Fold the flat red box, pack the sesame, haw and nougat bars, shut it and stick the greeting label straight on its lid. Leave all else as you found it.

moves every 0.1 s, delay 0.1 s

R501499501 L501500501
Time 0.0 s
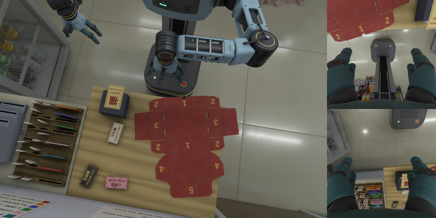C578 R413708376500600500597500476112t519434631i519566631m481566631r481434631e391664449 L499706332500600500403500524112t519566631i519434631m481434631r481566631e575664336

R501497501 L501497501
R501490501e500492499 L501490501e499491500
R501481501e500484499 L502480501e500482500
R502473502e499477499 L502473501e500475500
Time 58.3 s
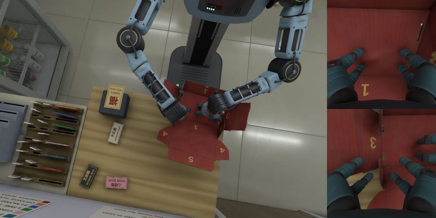C578 R511749302507597523596500471069t519457629i519542629m481524629r481476629e468684354 L551764301500600500596500473069t518543629i519458629m481456629r481543629e619708336

Rm500488496r500512496 Li500503501m500501501
Rm500489496r500511496
Rm500490497r500510497
Rm500491497r500509497
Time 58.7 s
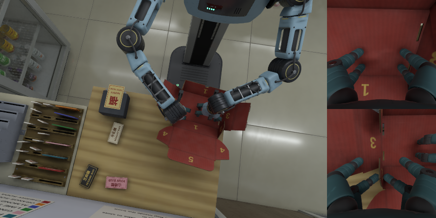C578 R511749302507597523596500471069t519457629i519542629m481510625r481490625e468684354 L551765301500600500596500473069t519543629i519458629m481456629r481543629e619708336

Rm500491497r500509497 Lt500499501
Rm500494500r500507500
Rm500488493r500512493 Lm500502500
hold
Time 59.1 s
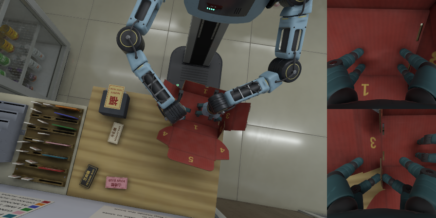C578 R511749302507597523596500471069t519457629i519542629m481507626r481493626e468684354 L551764301500600500596500473069t519543629i519458629m481456630r481543629e619708336

hold
Li500502500
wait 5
Li500501501
hold
R501500499
hold
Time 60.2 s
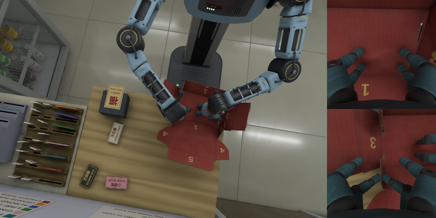C578 R511749302507597523596500471069t519457629i519542629m481507624r481493625e468684354 L551764301500600500596500472069t519543629i519458629m481457629r481543629e619708336

hold
R501500500
hold
Lm500503500
R502500502
R505501509
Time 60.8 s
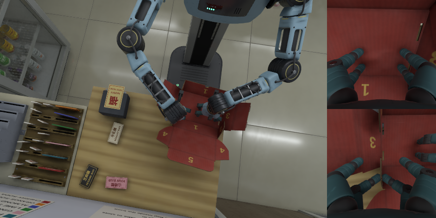C578 R512749302507597523596500471069t519457629i519542629m481507624r481493625e468684354 L551764301500600500596500472069t519543629i519458629m481457629r481543629e619708336

R509503517 Li500500501m500503501
R512506523 Lm500502501
R513510524
R513514523e494503505 Lt499500500
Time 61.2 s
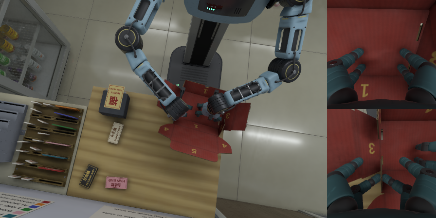C578 R514750306507597522596500471069t519457629i519542629m481507624r481493624e466685355 L551764301500600500596500472069t519543629i519457629m481457629r481543629e619708336

R512517521e497504503
R509516514e500506502
R505515508e502508501 Lm500502500
R502513502
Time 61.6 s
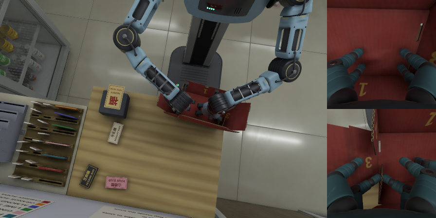C578 R518755314507597522596500471069t519457629i519542629m481507624r481493624e464687357 L551764301500600500596500473069t518543629i519457630m481457630r481543629e619708336

R500513500 L502504501
R499511499 L503485502i500499500
L503462505m500501500
L502443509t501500500m500499500
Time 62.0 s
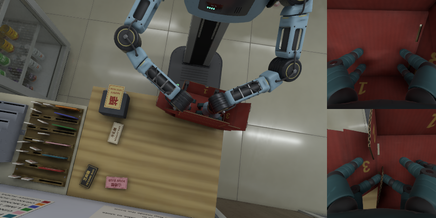C578 R519757314507597522596500471069t519457629i519542629m481507623r481493623e464688357 L552764302500600500596500473070t518543629i519457630m481458630r481543629e620708336

L503441516500499500500
L505455531500497500500e514487494
L506472546501495499500e519489496
R499506500 L508487559501493499500e522490498
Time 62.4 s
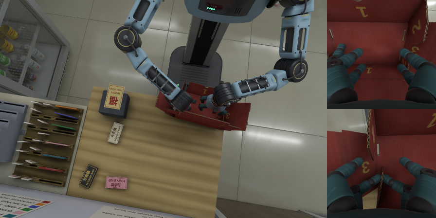C578 R519757314507597522596500471069t519457629i519542629m481507623r481493623e464688357 L553746307499600499596501474070t519543629i519457630m481458630r481543629e623703334

L509495566501492499500e520490499
L509498569501492500500e517492500
L509500567502492500500e511494500
L506505555502493500500e506496499
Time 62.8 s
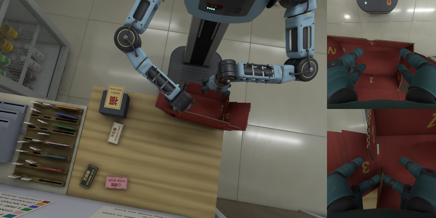C578 R519757314507597522596500471069t519457629i519542629m481507623r481493623e464688357 L555742328500600498598500482070t519543629i519457630m481458630r481543629e631700333

L502512539502495499500e500501500
L496525520502496499500
L491536508502497500500
L489538500501497500500
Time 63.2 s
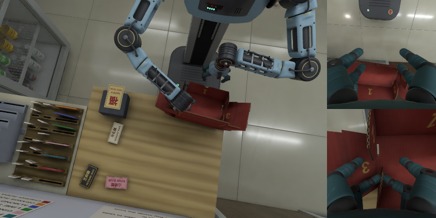C578 R519757314507597522596500471069t519457629i519542629m481507623r481493623e464688357 L557746343500600499599500489070t519543629i519457630m481458630r481543629e631700333

L489531495
L490514488
L491500481
L492491475m500499500
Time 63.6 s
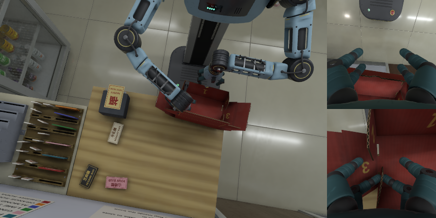C578 R519757314507597522596500471069t519457629i519542629m481507623r481493623e464688357 L552756341500600500600500491070t519543629i519457630m481458629r481543629e628704335

L492490473
L494493479m500498500
hold
hold
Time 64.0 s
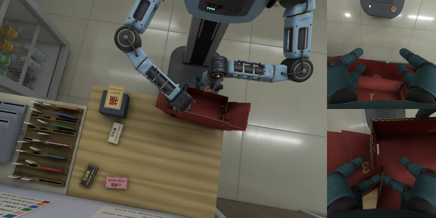C578 R519757314507597522596500471069t519457629i519542629m481507623r481493623e464688357 L550753334500600500600500491070t519543629i519457630m481458629r481543629e626702333

Lm500498500
hold
Rt500512502i500492502 Lm500498499
Rt500513503 Lm500498499
Rt500516502i500487500
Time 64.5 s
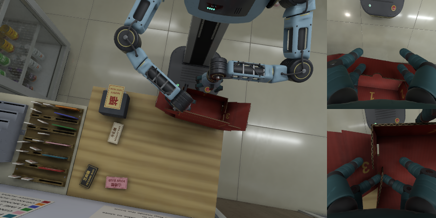C578 R519757314507597522596500471067t519459630i519542630m481507623r481493623e464688357 L550753333500600500600500491070t519543629i519457630m481457630r481543629e626701333

Rt500518499i500486499 Lm500498500
Rt500519497i500486498
Rt500518497i500486498 Lm500498500
Rt500516497i500487497
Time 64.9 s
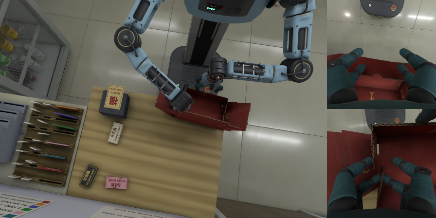C578 R519757314507597522596500471026t519483630i519525630m481507623r481493623e464688357 L550753333500600500600500491070t519543629i519457630m481457629r481543629e626701333

Rt500516496i500487496
Rt500515495i500487495
hold
Rt500509496i500488495
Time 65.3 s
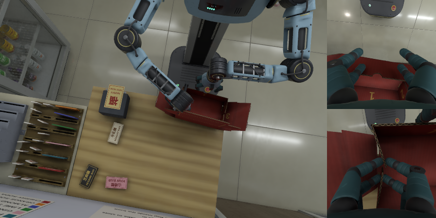C578 R518757314507597522596500471000t519499627i519514627m481507623r481493623e464688357 L550753333500600500600500491070t519543629i519457630m481457629r481543629e626701333

Rt500513493
Rt500517490
Rt500518488
Rt500519486i500487494 Lm500498500
Rt500519485i500485494
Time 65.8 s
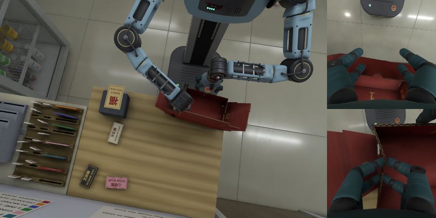C578 R518757314507597522596500471000t518502626i519516628m481507623r481493623e464688357 L550753333500600500600500492070t519543629i519457630m481457629r481543629e626701333

L501496500t500498495i500505492m500503493r500496493
L506478499500499500500t500486484i500515483m500515483r500485483
L514459498500498501500t500490493i500509497m500509497r500492497
L524453489500493502500t500491498i500514498m500515497r500486497
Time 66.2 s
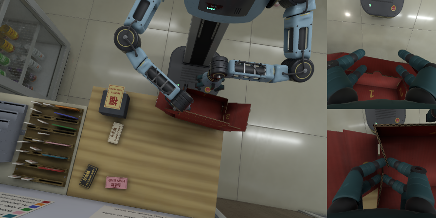C578 R518757314507597522596500472000t518503626i519517628m481507623r481493623e464688357 L552747333500600500600500493049t518532619i519467620m481467620r481533619e628699332

L533460479500487503500t501489496i500520492m500521492r500480492
L542471467501481505500t500499494i500500493m500501493r500500493
L548479459501476506500t500502494r500505494
L550485457501471507500t500503495i500493495m500492496r500507496
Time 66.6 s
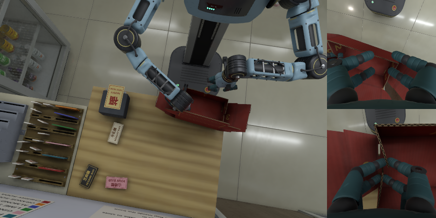C578 R518757314507597521596500471000t518503625i519517628m481507623r481493623e464688357 L562736325495600500600505508033t518526616i519477616m481477616r481523616e637695333

L549488458502466507500t500497498i500504497m500503497r500496497e547486521
L548490463504458507500t500499498i500501497m500501497r500499497
L546492467507450507500t500496498i500505498m500506497r500495497
L545494471509444507500t500501500i500498500m500498500r500502500
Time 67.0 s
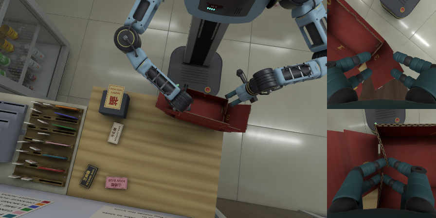C578 R518757314507597522596500471000t518503625i519517628m481507623r481493623e464688357 L579732311486599499586512549037t518527613i519474613m481474613r481526613e654691340

L543496473510441507500t500501500i500498500m500498500r500502500
L538499475512440507500
L532503477514440508500m500498500
L525508479516441509500
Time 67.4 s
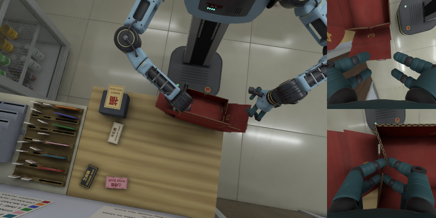C578 R518757314507597522596500471000t518503625i519517628m481507623r481493623e464688357 L595731301476597500524506597039t518528613i519472613m481473612r481527612e666688349

L519512482517442509500r500501500
L516514483518443510500e508500510
L514515483519443510500e507500509
L515515483519442510500
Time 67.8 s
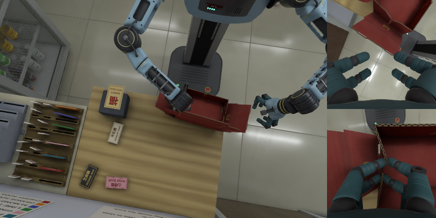C578 R518757314507597522596500471000t518503625i519517628m481507623r481493623e464688357 L600734295467594500465487593040t518528613i519472613m481472612r481528612e668689352

L514515484519443510500
L513518486518447511500
L510522488516454511500
L504531492512469513500
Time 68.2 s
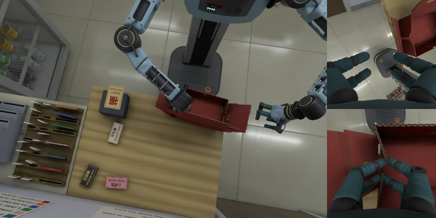C578 R518757314507597522596500471000t518503625i519517628m481507623r481493623e464688357 L605740290456590496420463547040t518528613i519472613m481472612r481528612e670689356

L499538496508482513500
L495542500505493513500
L491539503503497512500
L485527505501499509500
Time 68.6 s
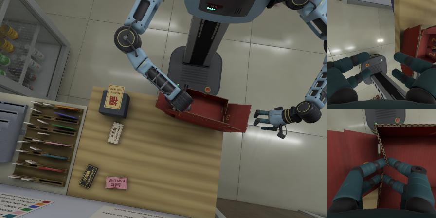C578 R518757314507597522596500471000t518503625i519517628m481507623r481493623e464688357 L604754288442581495420445523040t518528613i519472613m481472612r481528612e670695358

L480514507
L474497508497498502500
L470485509495497501500
L467478510494496502500
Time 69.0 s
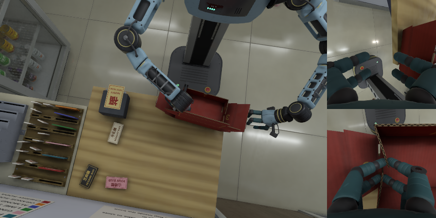C578 R518757314507597522596500471000t518503625i519517628m481507623r481493623e464688357 L598757290438578493422441523040t518528613i519472613m481472612r481528612e669697359

L465478510494496502500e503494500
L464481510495497501500
L463485510497498499500
L463489511498499497500
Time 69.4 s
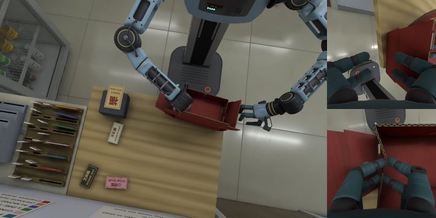C578 R518757314507597522596500471000t518503625i519517628m481507623r481493623e464688357 L586750293438577485422442523040t518528613i519472613m481472612r481528612e670696359

L463492511498500495500
L464496511498500492500
L465501510497500489500
L468509510496500486500r500502501
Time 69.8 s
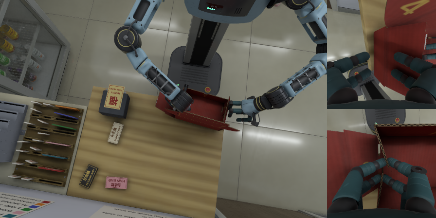C578 R518757314507597522596500471000t518503625i519517628m481507623r481493623e464687357 L574747297443581483418448524040t518528613i519472613m481472612r481525611e666698355

L471517509495500484500r500506503
L479521505493499484500r500509505
L488522501490498485500r500510505
L495521497487497486500r500509505
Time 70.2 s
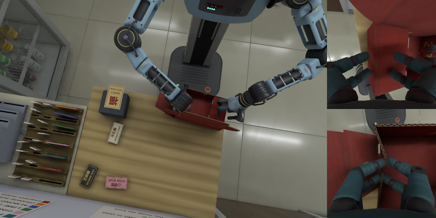C578 R518757314507597521596500471000t518503625i519517628m481507623r481493623e464687357 L565753299460588476410466527040t518528613i519472613m481472612r481527611e655703348

L498519495484496487500r500507504
L499518493482496488500
L499516491481497488500e487509497
L501515490481498488500
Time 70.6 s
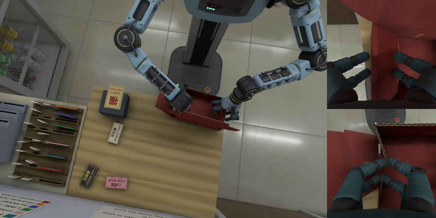C578 R518757314507597521596500471000t518503625i519517628m481507623r481493623e464687357 L565758297472587460406482528040t518528613i519472613m481472612r481531614e652706347

L503513489483499488500r500502500
L504509491488499491500
Lr500501499
hold
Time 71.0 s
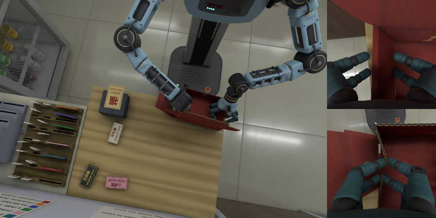C578 R518757314507597521596500471000t518503625i519517628m481507623r481493623e464688357 L565761294483581444404499528040t518528613i519472613m481472612r481531614e648709346

Lr500500499
Lr500500499
Lt500498497i500502497m500503497r500501500
L502501498499501498500
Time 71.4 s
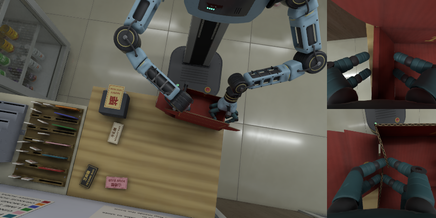C578 R518757314507597521596500471000t518503625i519517628m481507623r481493623e464688357 L565762293484581444404500528039t518528612i519472612m481472612r481530614e647709346

L503501496499501496500t500497497r500501500
L504502495498501495500t500496498i500503498m500503498r500500501
L504501494498500494500t500496499i500504499m500504499r500499500
L504501494498500494500t500495500i500504499m500505500r500499500
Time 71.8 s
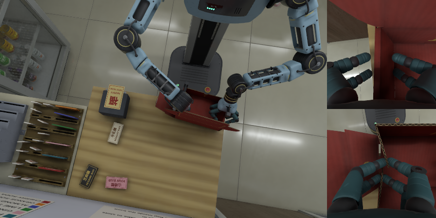C578 R518757314507597521596500471000t518504625i519517628m481507623r481493623e464688357 L567762292487581442404505529032t518523609i519476609m481476609r481530614e646709346

L504501494499500495500t500495500i500505500m500505500r500499500
L502501496500501500500t500495500i500505500m500505500
L501500498501500504500t500497500i500505500m500505500
L501500499502500508500t500501500i500505500m500505500
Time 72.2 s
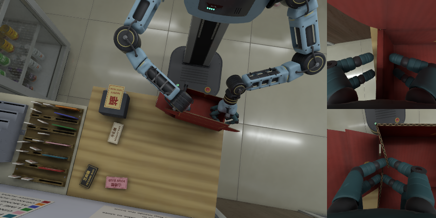C578 R518757314507597521596500471000t518504625i519517628m481507623r481493623e464688357 L567762291489581442405508529023t518519609i519480609m481481609r481530614e645709345

L501499500503500509500i500505500m500505500
L501499500503500510500i500505500m500505500
L500498500503500509500i500505500m500505500
L500499500502500507500i500505500m500505500
